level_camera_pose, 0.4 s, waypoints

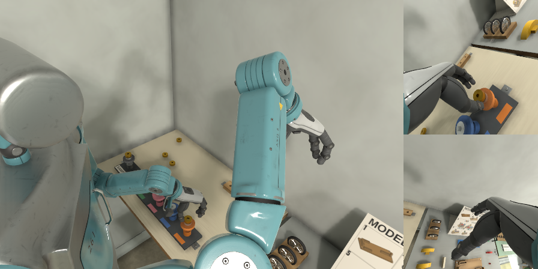R 200 375 439, 0 100 0, 98 0 22, 96, tips 15 -12 123, 21 106 124, 4 106 125. L -11 784 612, -2 100 -1, -90 -2 -43, 46, tips 16 -14 125, 24 -75 125, 7 -74 126. Base. Camera 1670, 2 59 81, 100 -3 0
R550594360500600500598500522096t500500500i500500500m500500500 L497696403498600499410498457046t500500500i500500500m500500500 B500500500

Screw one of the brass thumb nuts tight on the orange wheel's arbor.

L498696404500600500410500457029t498479496
